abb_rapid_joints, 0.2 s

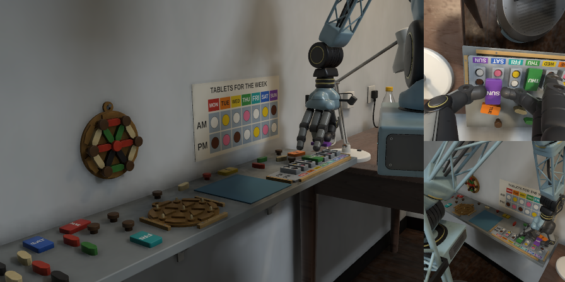R joints 84 36 30 121 -30 32 -104, 346 -460 57, 1 4 -100, 31 95 4, 25, tips 0 -27 158, 30 109 169, 0 22 161, -30 100 173. Torso joints 489. Camera 169 947 340, 37 -91 -19, -93 -37 -4
MoveAbsJ [83.6,36.4,29.7,120.8,-29.9,32.1,-104.1], vmax, fine, tool0;
g_MoveTo 25.3;
Set_thumb [0.0,-27.0,158.5];
Set_index [30.3,109.4,169.3];
Set_middle [0.0,21.6,160.5];
Set_ring [-30.3,99.7,173.4];
Set_torso [489.4];

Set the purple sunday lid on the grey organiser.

MoveAbsJ [85.9,37.4,29.0,119.8,-30.5,32.2,-106.4], vmax, fine, tool0;
g_MoveTo 10.5;
Set_thumb [0.0,-22.8,156.6];
Set_index [30.3,111.4,168.3];
Set_middle [0.0,15.3,157.7];
Set_ring [-30.3,99.8,173.3];
